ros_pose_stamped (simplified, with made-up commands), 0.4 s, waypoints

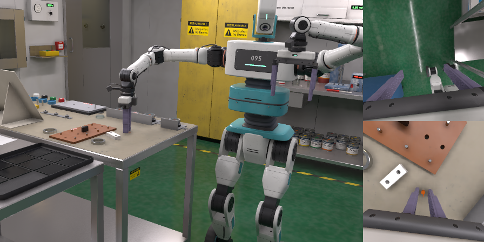R 423 -516 15, 0 0 -100, -94 -34 0, 28. L 382 219 271, 0 0 -100, 0 -100 0, 128. Base. Camera 1797 489 512, -86 -45 -25, -47 88 5
right_pose: {position: {x: 0.4229, y: -0.5157, z: 0.0151}, orientation: {x: 0.819, y: -0.574, z: 0.002, w: 0.001}}
right_gripper: {position: 0.0282}
left_pose: {position: {x: 0.3819, y: 0.2187, z: 0.2715}, orientation: {x: 1.000, y: 0.000, z: 0.000, w: 0.000}}
left_gripper: {position: 0.1280}
base: {forward: 0.0000, left: 0.0000, turn_left: 0.000}

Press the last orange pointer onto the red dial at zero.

right_pose: {position: {x: 0.4229, y: -0.5157, z: 0.0154}, orientation: {x: 0.818, y: -0.575, z: 0.002, w: 0.001}}
right_gripper: {position: 0.0002}
left_pose: {position: {x: 0.3819, y: 0.2188, z: 0.2715}, orientation: {x: 1.000, y: 0.000, z: 0.000, w: 0.000}}
base: {forward: -0.0005, left: 0.0000, turn_left: 0.000}
